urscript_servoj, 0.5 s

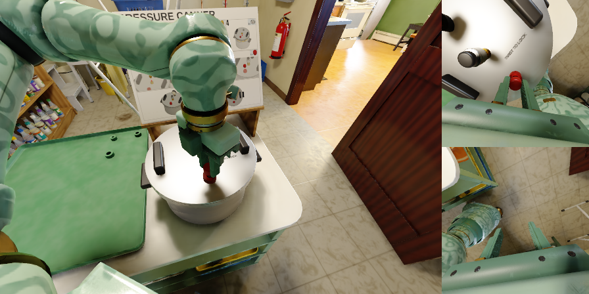R joints 120 84 -91 129 -123 127 -26, 369 -369 196, 0 0 -100, 43 -90 0, 54. L joints 127 38 -98 128 -102 102 31, 376 126 199, 0 0 -100, -42 -91 0, 24. Torso joints 243. Base. Head 21 46. Camera 183 28 478, 65 24 -72, 35 -94 0
servoj([2.0913, 1.4747, -1.5823, 2.2472, -2.1529, 2.2245, -0.4469]) # right
rq_move(130) # right
servoj([2.2130, 0.6654, -1.7129, 2.2359, -1.7747, 1.7722, 0.5455]) # left
rq_move(199) # left
set_torso([0.243])
set_base([0.000, 0.000, 0.0000])
set_head([0.3579, 0.7989])

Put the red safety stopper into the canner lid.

servoj([2.2114, 0.6626, -1.7382, 2.2462, -1.7788, 1.7387, 0.5654]) # left
rq_move(255) # left
set_base([0.000, 0.000, 0.0001])
